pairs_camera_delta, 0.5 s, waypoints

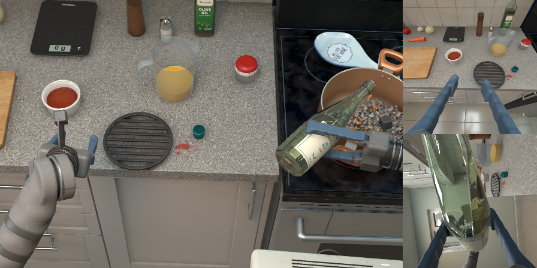R 245 10 1435, -97 -19 16, 4 52 85, 78. L -270 16 1398, -1 -26 97, 98 18 6, 53. Camera 1394, 2 -57 -82

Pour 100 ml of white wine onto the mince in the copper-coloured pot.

R: position x=+0 y=+0 z=-2 rotation rx=-4.1 ry=-3.4 rz=+2.3 grip=-9 | L: position x=+0 y=+0 z=+0
